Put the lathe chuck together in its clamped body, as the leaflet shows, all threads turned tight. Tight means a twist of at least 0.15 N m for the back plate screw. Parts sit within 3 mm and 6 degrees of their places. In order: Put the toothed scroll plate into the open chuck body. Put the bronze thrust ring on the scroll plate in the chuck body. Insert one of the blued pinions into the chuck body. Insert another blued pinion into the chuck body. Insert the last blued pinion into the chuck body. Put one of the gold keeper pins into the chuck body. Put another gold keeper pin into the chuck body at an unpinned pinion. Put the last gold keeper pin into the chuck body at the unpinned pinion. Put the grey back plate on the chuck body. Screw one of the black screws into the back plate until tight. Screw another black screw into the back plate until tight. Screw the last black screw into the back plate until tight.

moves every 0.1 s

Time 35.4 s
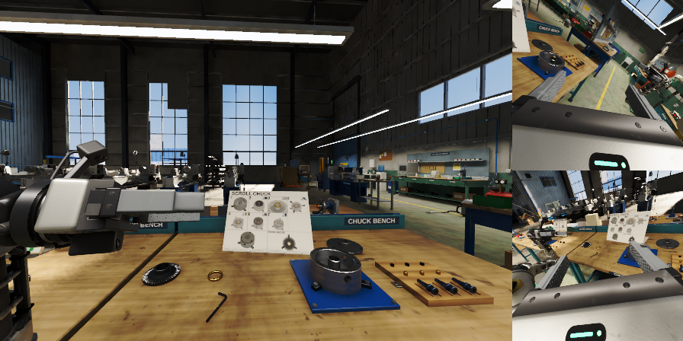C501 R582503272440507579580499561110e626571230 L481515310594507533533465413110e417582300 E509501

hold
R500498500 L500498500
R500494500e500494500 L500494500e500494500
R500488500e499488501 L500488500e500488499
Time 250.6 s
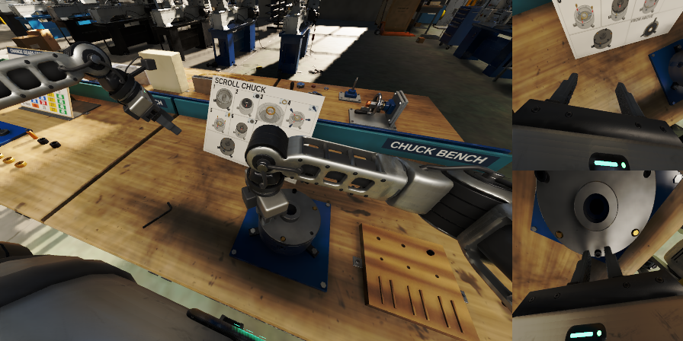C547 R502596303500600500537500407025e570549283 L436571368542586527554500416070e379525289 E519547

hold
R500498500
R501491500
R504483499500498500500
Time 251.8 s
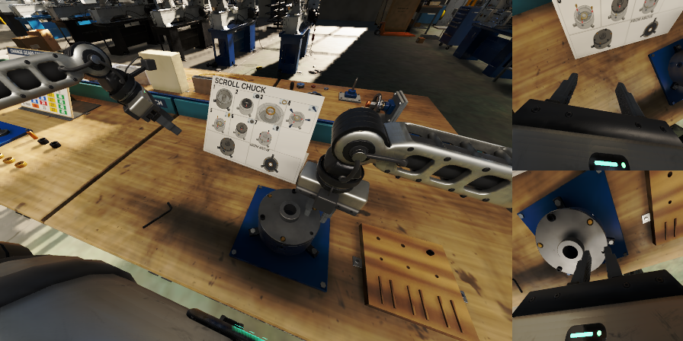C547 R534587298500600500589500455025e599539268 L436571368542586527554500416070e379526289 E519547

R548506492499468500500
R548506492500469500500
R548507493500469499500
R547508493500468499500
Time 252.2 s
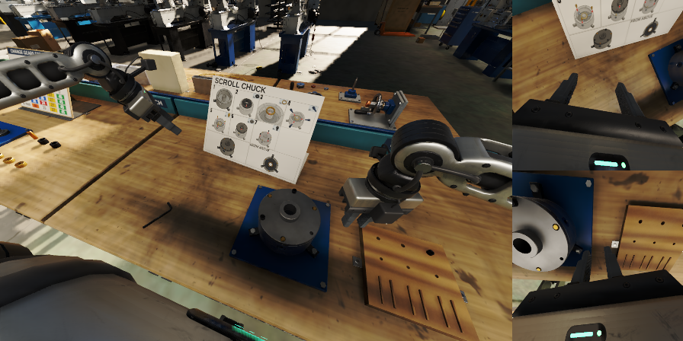C547 R555590294500600500600500501025e613538252 L436571368542586527554500416070e379526289 E519547

R547508493500468500500
R548508493500468500500
R549508493500468500500
R548509493500468500500
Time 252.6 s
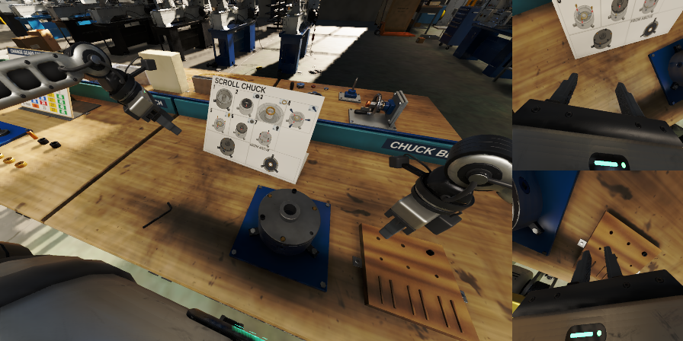C547 R576593291500600499588501547025e620537234 L436571368542586527554500416070e379526289 E519547

R547510493500468500500
R547511494500468500500
R546512494500469500500
R543512494500471500500
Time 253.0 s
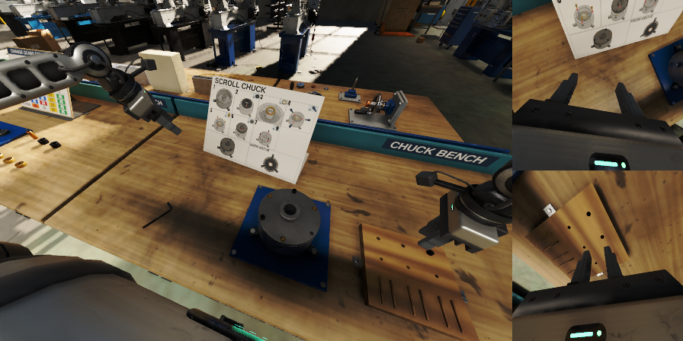C547 R597598287499600499557501582025e623535221 L436571368542586527554500416070e379526289 E519547

R536513494500476500500
R527514496500481499500
R516514498501489499500
R506512499500495500500
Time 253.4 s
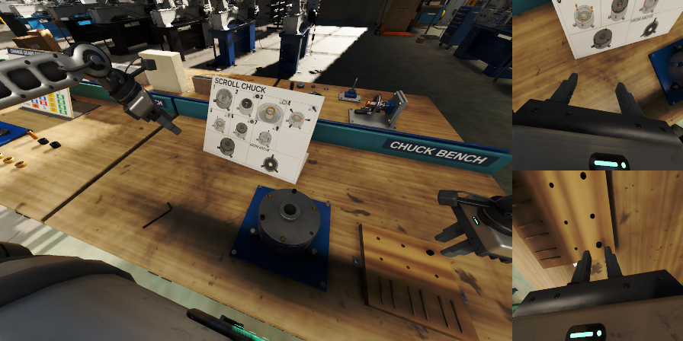C547 R609604285500600500532500595025e623535216 L436571368542586527554500416070e379526289 E519547

R501507499
hold
hold
hold
hold
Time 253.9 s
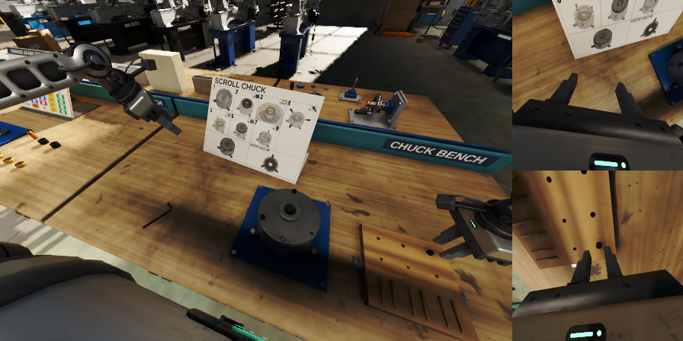C547 R609606285500600499530501595025e623536216 L436571368542586527554500416070e379526289 E519547

R501506501501500500500
R501513502
R501517502
R501517501
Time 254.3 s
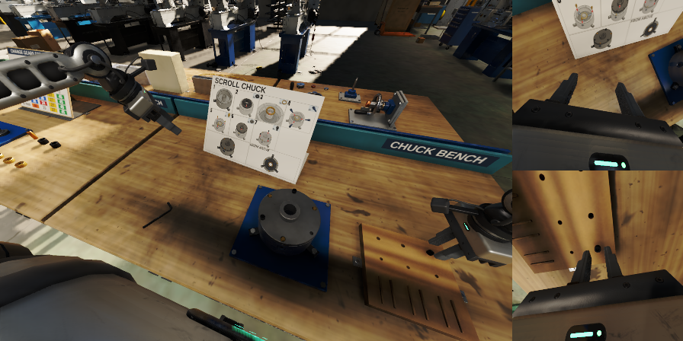C547 R610610286500600500530500595025e623537217 L436571368542586527554500416070e379526289 E519547

R500514500
R500510500
hold
R500501500
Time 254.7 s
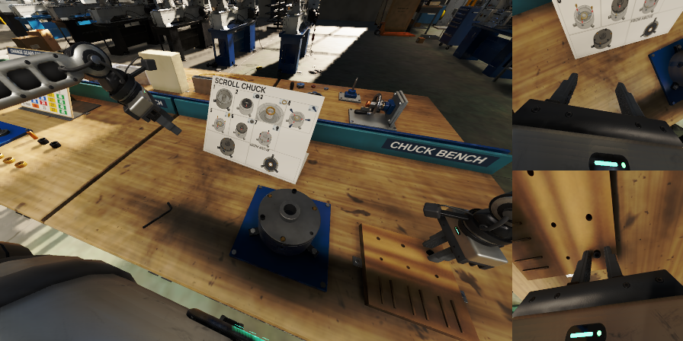C547 R610615286500600500530500595025e623539218 L436571368542586527554500416070e379526289 E519547

R500500500501500500475
hold
hold
hold
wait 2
